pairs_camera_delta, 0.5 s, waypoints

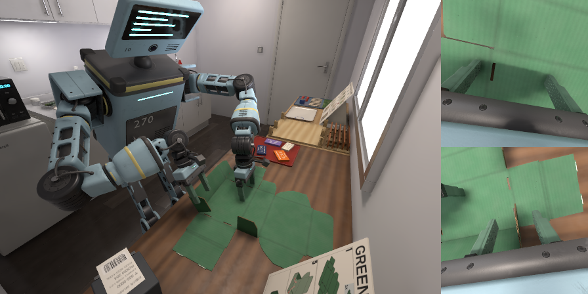R -65 162 688, 39 88 26, -46 43 -77, 59. L 115 181 842, 15 90 41, -47 43 -77, 109. Base. Camera 586, 0 -87 -49

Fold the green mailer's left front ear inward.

R: position x=+2 y=+57 z=+33 rotation rx=-1.7 ry=+1.3 rz=-3.0 grip=+51 | L: position x=-2 y=+11 z=+9 rotation rx=+1.6 ry=+0.7 rz=+0.2 grip=+1 | base forward=+0 left=+0 turn_left=+0.0
